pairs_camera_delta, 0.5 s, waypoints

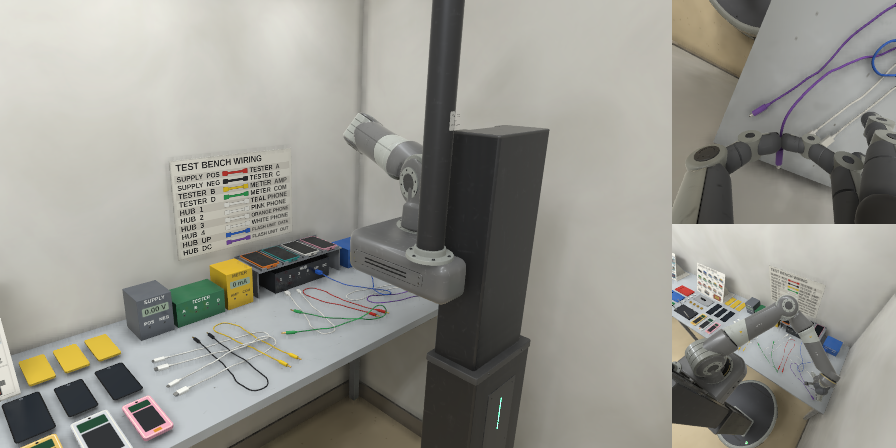R 356 173 1672, -6 95 31, -93 -17 33, 0, tips 0 -15 158, 30 106 171, 0 5 161, -30 106 170. Base. Camera 721, 1 -96 -30

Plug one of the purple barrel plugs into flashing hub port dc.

position x=-21 y=-96 z=-69 rotation rx=+0.6 ry=-12.4 rz=-4.7 thumb thumb_x=+0 thumb_y=+4 thumb_z=-2 index index_x=+0 index_y=+2 index_z=-1 middle middle_x=+0 middle_y=-6 middle_z=-3 ring ring_x=+0 ring_y=+2 ring_z=-1 | base forward=+0 left=+0 turn_left=+0.0
